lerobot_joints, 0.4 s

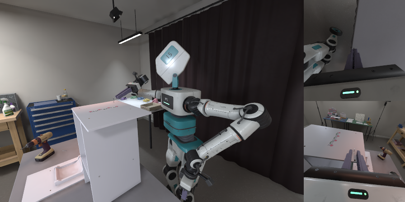R joints 97 34 -60 126 54 -91 -115, 503 -46 544, 85 31 -42, 35 -94 0, 18. L joints 40 102 -81 122 88 -44 -36, 249 415 74, 4 -20 -98, 80 60 -9, 2. Torso joints 400. Base. Camera 562 869 703, -31 -92 -22, -94 33 -3
{"right_j1.pos": 97.3, "right_j2.pos": 33.6, "right_j3.pos": -59.7, "right_j4.pos": 126.5, "right_j5.pos": 53.8, "right_j6.pos": -90.9, "right_j7.pos": -114.8, "right_grip.pos": 14, "left_j1.pos": 40.1, "left_j2.pos": 102.1, "left_j3.pos": -81.5, "left_j4.pos": 121.6, "left_j5.pos": 88.3, "left_j6.pos": -44.3, "left_j7.pos": -36.0, "left_grip.pos": 2, "t1.pos": 399.9, "forward.pos": 0.0, "left.pos": 0.0, "turn_left.pos": 0.0}

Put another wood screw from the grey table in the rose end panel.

{"right_j1.pos": 98.4, "right_j2.pos": 33.8, "right_j3.pos": -58.6, "right_j4.pos": 127.2, "right_j5.pos": 55.6, "right_j6.pos": -92.2, "right_j7.pos": -114.4, "right_grip.pos": 14, "left_j1.pos": 40.1, "left_j2.pos": 102.1, "left_j3.pos": -81.5, "left_j4.pos": 121.6, "left_j5.pos": 88.3, "left_j6.pos": -44.2, "left_j7.pos": -35.9, "left_grip.pos": 0, "t1.pos": 399.9, "forward.pos": 0.1, "left.pos": 0.1, "turn_left.pos": 0.0}
